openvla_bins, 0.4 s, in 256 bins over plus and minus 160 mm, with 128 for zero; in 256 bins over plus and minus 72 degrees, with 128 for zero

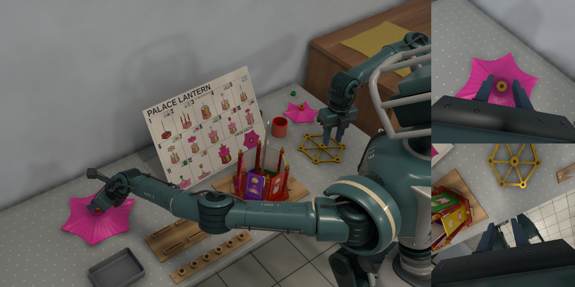R 369 -12 1497, 0 76 65, 94 -22 26, 34. L -363 175 1431, -62 35 70, 41 -61 68, 41. Base. Camera 1175, 2 -73 -68

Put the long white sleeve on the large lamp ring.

202 106 170 93 137 118 79 128 128 128 128 128 128 94 128 128 128
